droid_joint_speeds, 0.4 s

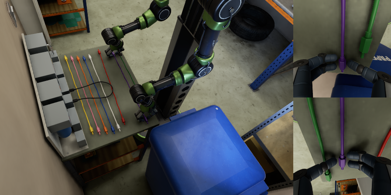R joints -1 -18 95 -12 -112 1, 275 -268 3, 10 -21 -97, 99 8 9, 22, tips 0 -20 129, 12 19 131, -12 19 131. L joints -3 -17 94 -13 -112 1, 283 264 3, 11 21 -97, -99 10 -9, 21, tips 0 20 129, 12 -19 131, -12 -19 130. Torso joints 767. Base. Camera 640 678 1084, -33 -42 -84, -89 43 14

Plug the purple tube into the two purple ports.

[0.00, 0.01, -0.02, 0.00, 0.01, 0.00, 0.90, 0.000, 0.011, 0.002, 0.000, -0.013, 0.000, 0.000, -0.013, 0.000, -0.01, 0.00, -0.01, 0.00, 0.01, 0.01, 0.90, 0.000, -0.012, 0.001, 0.000, 0.013, 0.000, 0.000, 0.013, 0.000, 0.000, 0.000, 0.000, 0.000]
